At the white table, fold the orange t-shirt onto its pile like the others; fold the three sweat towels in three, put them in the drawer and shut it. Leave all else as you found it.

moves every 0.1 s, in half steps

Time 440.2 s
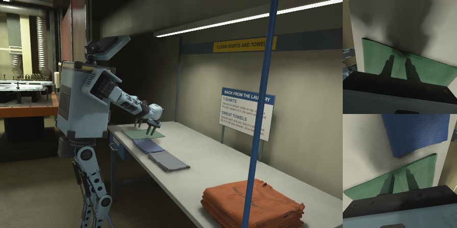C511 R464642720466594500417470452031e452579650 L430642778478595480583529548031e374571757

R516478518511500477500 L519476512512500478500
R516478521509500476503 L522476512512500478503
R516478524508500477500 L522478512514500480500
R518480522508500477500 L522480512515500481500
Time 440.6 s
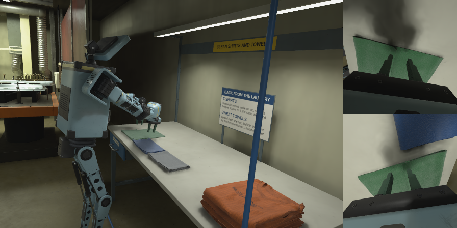C511 R467638724483598506414488451038e454580647 L435636781493599489586511550038e365571762

R519482524506500479500 L523484514515500484500
R520486522505500480500 L524486512515500487503
R518488522505500480500 L526488511515500487500
R513492515504498484503 L520492508511500491500
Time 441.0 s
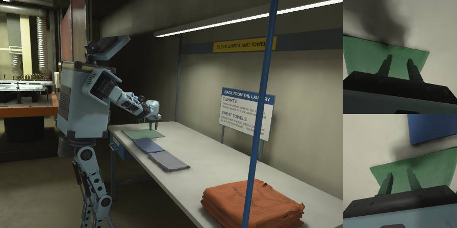C511 R471635729499599510413504451038e454579648 L440633783504600501586496550041e362571764

R506494508
R503498503 L501498501501500499500
hold
hold
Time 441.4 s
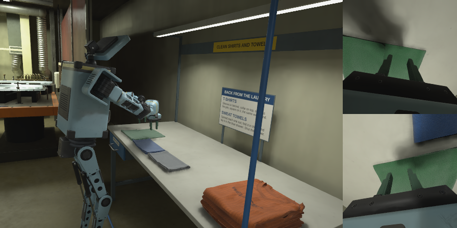C511 R472634730502599511414507450041e454578649 L441633784506600503586493550041e362571764

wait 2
R500498500 L500498500
Re500508500 L501498501
Re507516498 L501498501e497510509
R500500500e516524498 L500500500e493518516
